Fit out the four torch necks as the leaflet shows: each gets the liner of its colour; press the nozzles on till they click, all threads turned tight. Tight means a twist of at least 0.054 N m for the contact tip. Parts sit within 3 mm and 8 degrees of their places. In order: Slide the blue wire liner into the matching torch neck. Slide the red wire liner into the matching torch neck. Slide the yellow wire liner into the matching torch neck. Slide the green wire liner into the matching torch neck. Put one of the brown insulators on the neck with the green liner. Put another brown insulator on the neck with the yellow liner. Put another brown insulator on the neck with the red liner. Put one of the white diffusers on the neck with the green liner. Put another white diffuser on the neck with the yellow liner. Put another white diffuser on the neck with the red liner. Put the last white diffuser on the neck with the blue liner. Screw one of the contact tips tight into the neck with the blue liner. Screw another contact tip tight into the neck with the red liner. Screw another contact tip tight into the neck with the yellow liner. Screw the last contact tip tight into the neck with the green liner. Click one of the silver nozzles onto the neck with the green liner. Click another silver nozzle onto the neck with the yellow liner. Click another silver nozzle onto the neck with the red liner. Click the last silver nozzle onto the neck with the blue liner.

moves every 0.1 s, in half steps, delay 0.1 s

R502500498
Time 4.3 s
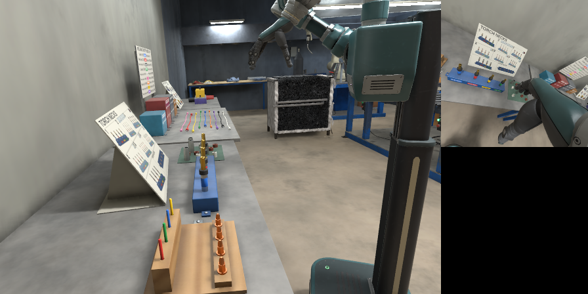C516 R540501478501600500405501530096t515488623i521606624m504606625r487607622l472604602e568445553

B502503504
B507512513
B514525527
B520539541
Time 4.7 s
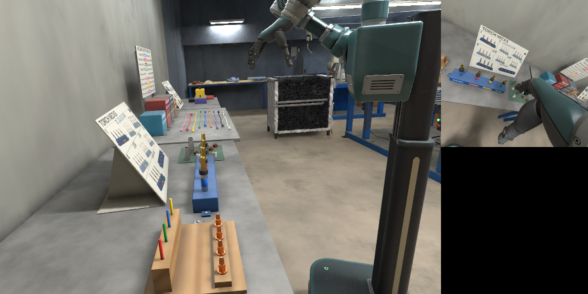C516 R539501475500600499404501528096t515488623i521606624m504606625r487607622l472604602e566446551

B525550552
B528557559
B530560563
B529560563
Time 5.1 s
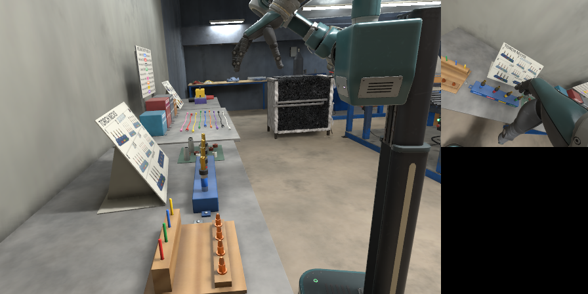C516 R525501443501600500401501514096t515488623i521606624m504606625r487607622l472604602e544446526

B528556560
B524550553
B520541544
B515530532
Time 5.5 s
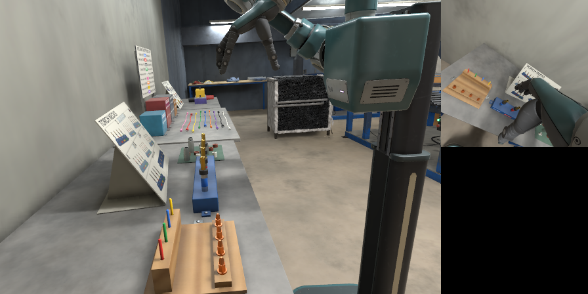C516 R517501407501600500400501498096t515488623i521606624m504606625r487607622l472604602e521445492

B509516518
hold
hold
hold
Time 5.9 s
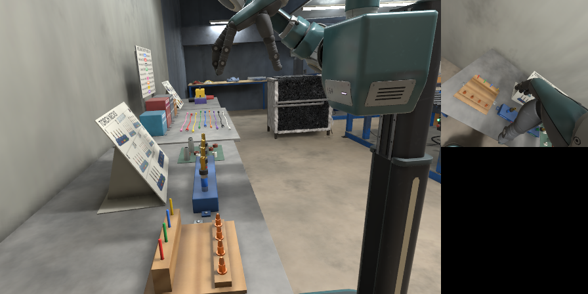C516 R516501397501600500400501493096t515488623i521606624m504606625r487607622l472604602e515445478

hold
R499502492
hold
hold
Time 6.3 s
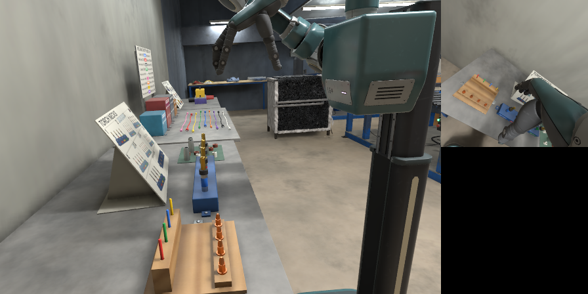C516 R516501398501600500400501493096t515488623i521606624m504606625r487607622l472604602e515446478

hold
hold
Rm500499500
Ri498500500m500485500r500492501l500499501
Ri496500500m500453485r500462496l502480507
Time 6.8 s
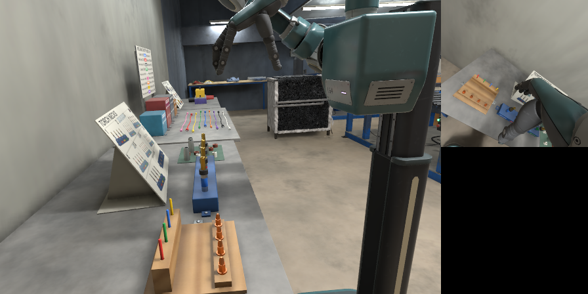C516 R516501398501600500400501493096t515488623i521606624m504605625r487606622l472604602e515445478

Ri495500500m501446465r502438471l505448498
R502500498m502460454r502448450l507439471
Ri498500500m502484466r503476452l505461452
Rl502488465
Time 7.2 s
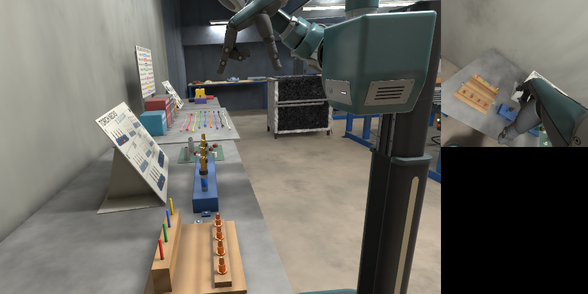C516 R516501398501600500400501493072t515488623i516604624m505546584r490541582l478542587e515445478

Rm501499495l500500484
Rl500501495
R497502496t500505501i500495501m500500499
R489508492t500511502i500489502
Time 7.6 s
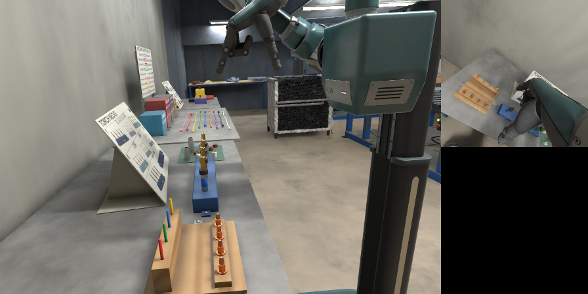C516 R516501398501600500400501493072t515488623i515605624m507544575r490540567l478539561e515445478

R474524486t500512501i500488501
R458548480t500512500i500487500
R443570474t500510500i500489500
R435584471t500511500i500488500
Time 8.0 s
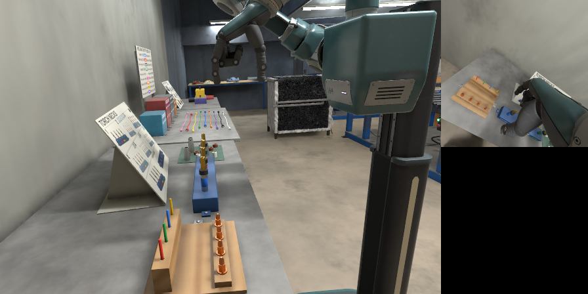C516 R509508395501600500400501493048t515503625i515589625m506544574r490540567l478539560e513449477

R431590471t500512500i500488500
R431594471t500510500i500488500
R431594471t500509500i500488500
R433596471t500509500i500488500
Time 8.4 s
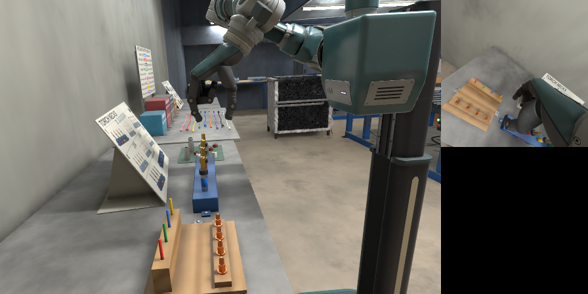C516 R495526389502600500400502493027t515516625i515573626m506544574r490540567l478539560e507460472

R433596471t500509500i500494500
R434596469499498504500t500511500i500494500
R434594469t500502499i500495499r500500499l501500499e481590475
R437592471t500502499i500494499m500500498r500500497l501500497e480620483
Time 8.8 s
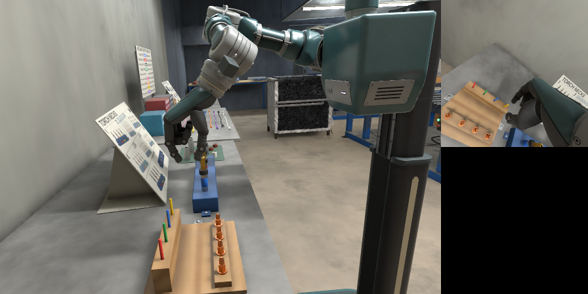C516 R481545383501600501400501492011t515528625i516564626m506544574r490540566l478539560e503472466

R447586477t500503500i500499500m499500500r500501500l501500500e485630488
R458570482t500504500i500498500m500500499r500501500l500500499
R475550489m500500498r500501499l500500499
R491528495t499500500i500501500m500500501r500500501l500500501e502564502
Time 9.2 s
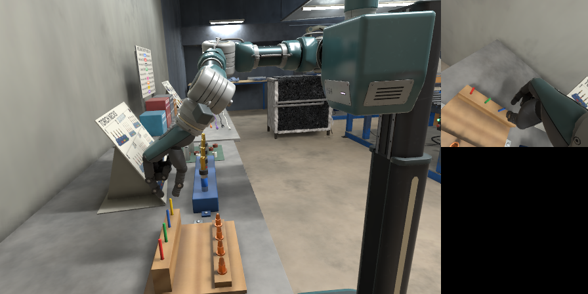C516 R471561379501600501400501492006t515531624i516560625m506544573r490541565l479539559e500493463

R500516498t500501500i500503500e501564506
Re503548510
hold
R502500500
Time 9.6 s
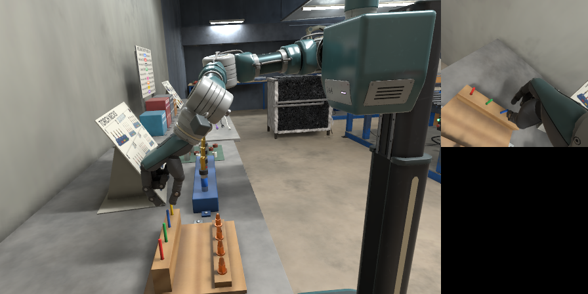C516 R470564379500600500400500492006t515531624i516562625m506544574r490540566l479539560e501503463

hold
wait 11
R504498501
hold
hold
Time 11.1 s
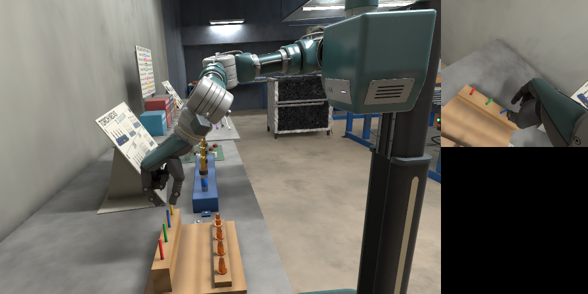C516 R470565379500600500400500492006t515532624i516562625m506544574r490540566l479539560e501504463

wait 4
R504512501e501518504
R506524501e504534503
R506532501e506544503
R504530501498502500500e506536501
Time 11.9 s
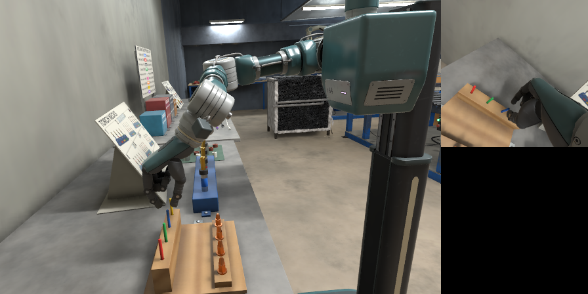C516 R471567379500600500400500492006t515532624i516562625m506544574r490540566l479539560e501507464

R504528501
R502520500
hold
hold
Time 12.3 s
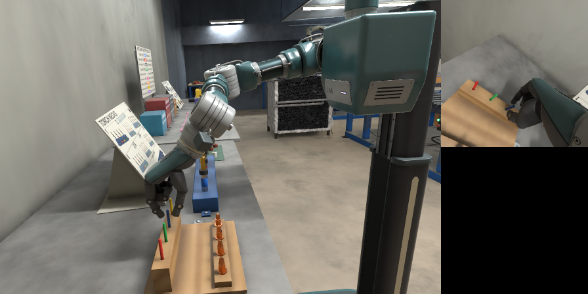C516 R471572379500600500400500493006t515532624i516562625m506544574r490540566l479539560e502512464

R502500498
hold
R502500500
Rt500505500i500497500
hold
Ri500496500
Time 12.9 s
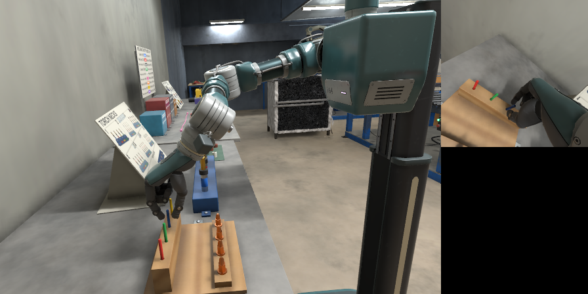C516 R471573379500600500400500493003t515534624i516560625m506544574r490540566l479539560e502512464

Rt500504500i500496500
Rt499504500i500496500
Rt500504500i501496500
Rt500501500i500499500
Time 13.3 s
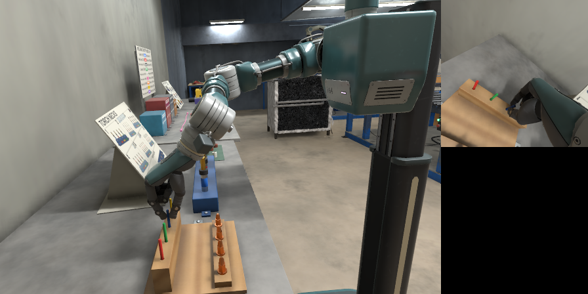C516 R471573379500600499400500493000t515538625i516557626m506544574r490540566l479539560e502512464

Rt501503499i501497499m500500498r500500498l500500498
R502492500m500500497r500500497
R502480500t500505499i500495499m500500497l500500497
R502458498m500500497r500500497
R504436499l500501498
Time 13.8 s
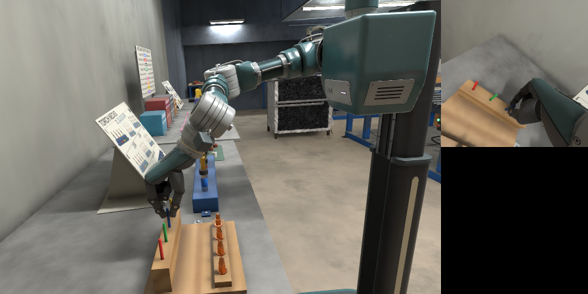C516 R471571379500600499400500493000t515539625i516556626m506544572r491540564l479539558e502511464

R505426505
R508430515
R513438536500498502500
R522438561
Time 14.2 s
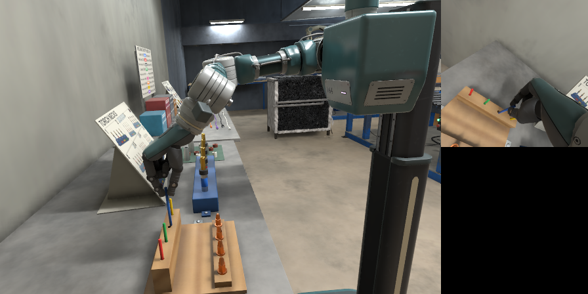C516 R472558380500600499400500493000t515539625i516556626m506544570r491540562l479540556e500504466

R529438585500500502500e493474582
R532436595500500502500e498478591
R533438599500500502500
R535438602499500504500
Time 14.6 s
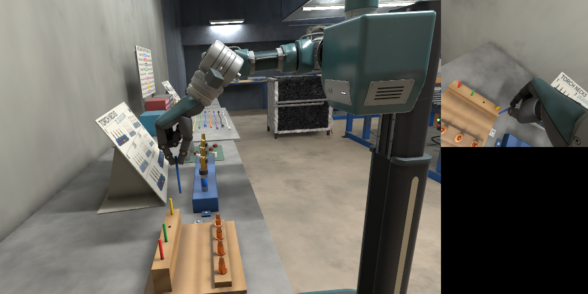C516 R476546395498600499400498493000t515539625i516556626m506544570r491540562l479540556e499499481

R535440602
R535444600500500502500
R532452591500500502500
R528464576
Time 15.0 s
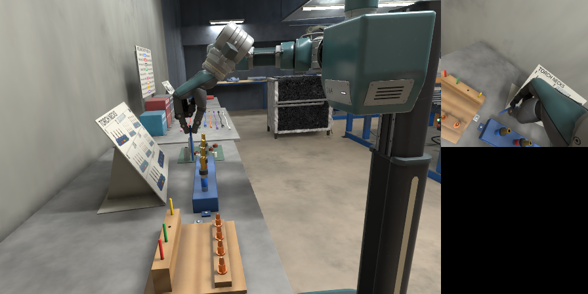C516 R482534416495600497400495493000t515539625i516556626m506544570r491540562l479540556e502493501

R519480553
R510500528
R505508509
R504510503
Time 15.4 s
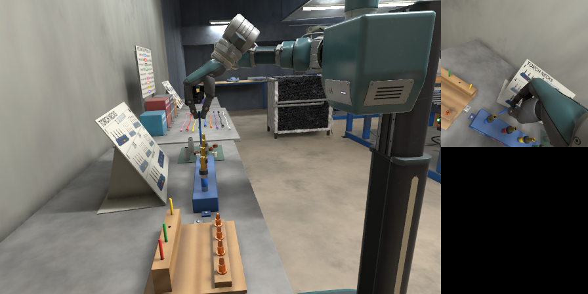C516 R486529428495600497400494493000t515539625i516556626m506544570r491540562l479540556e506491513

R502504500
hold
Rt502504498
hold
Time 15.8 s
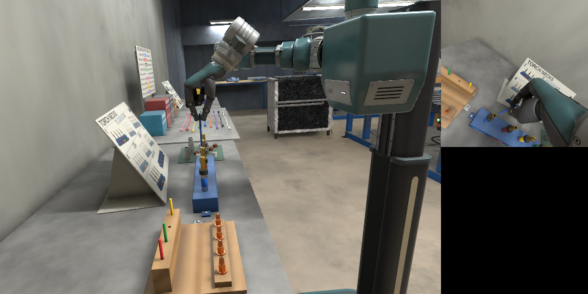C516 R486531428495600497400495493000t515539625i516556626m506544570r491540562l479540556e506491514

hold
hold
hold
hold
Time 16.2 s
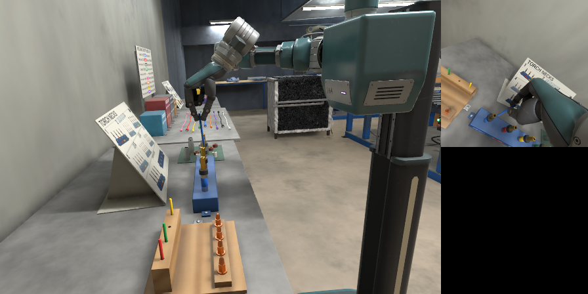C516 R486531428495600497400495493000t516539624i516556626m506544570r491540562l479540556e506491514

R503500496
hold
hold
Rt500504499
hold
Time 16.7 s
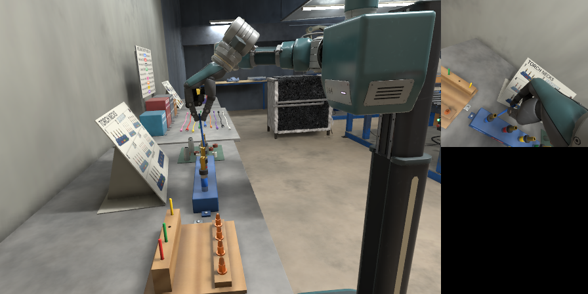C516 R486531428495600497400495493000t516539624i516556626m506544570r491540562l479540556e506491513

hold
hold
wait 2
R502504498501500504500
R502512498501500508500
